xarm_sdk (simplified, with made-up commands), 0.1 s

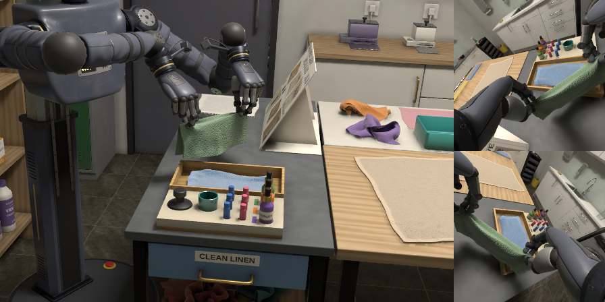R 457 29 167, 2 11 -99, 99 -14 1, 2, tips 13 40 123, 23 57 125, 6 58 125, -10 42 56, -22 41 51. L 502 207 167, -2 -10 -100, -95 32 -1, 2, tips 19 -41 123, 24 -60 125, 6 -57 125, -10 -42 56, -22 -42 51. Base. Camera 1440 -1078 689, -56 74 -38, 78 62 4
right.set_servo_cartesian([457.5, 29.5, 167.3, 179.6, -6.3, 82.0])
right.set_gripper_position(21)
right.move_thumb(12.9, 40.3, 122.7)
right.move_index(23.3, 57.1, 124.5)
right.move_middle(5.8, 58.4, 124.8)
right.move_ring(-9.8, 42.5, 56.2)
right.move_little(-21.8, 41.4, 51.4)
left.set_servo_cartesian([501.7, 207.1, 167.1, -179.3, -5.7, -108.6])
left.set_gripper_position(20)
left.move_thumb(18.5, -41.5, 122.7)
left.move_index(23.7, -60.1, 125.2)
left.move_middle(6.2, -57.4, 124.5)
left.move_ring(-9.8, -42.5, 55.9)
left.move_little(-21.9, -41.8, 51.0)
base.move(0.0, 0.0, 0.0)

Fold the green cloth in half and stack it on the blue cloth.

right.set_servo_cartesian([464.7, 21.3, 168.1, 179.1, -5.9, 78.0])
right.set_gripper_position(0)
right.move_thumb(17.3, 56.7, 116.2)
right.move_index(21.9, 49.7, 121.9)
right.move_middle(6.1, 49.2, 120.4)
right.move_ring(-9.9, 42.4, 56.7)
right.move_little(-21.5, 41.4, 51.4)
left.set_servo_cartesian([520.6, 195.8, 166.9, -178.9, -5.5, -112.6])
left.set_gripper_position(0)
left.move_thumb(17.0, -57.3, 115.8)
left.move_index(22.4, -50.3, 122.1)
left.move_middle(5.2, -49.1, 120.6)
left.move_ring(-9.9, -42.7, 55.7)
left.move_little(-21.5, -41.8, 51.0)
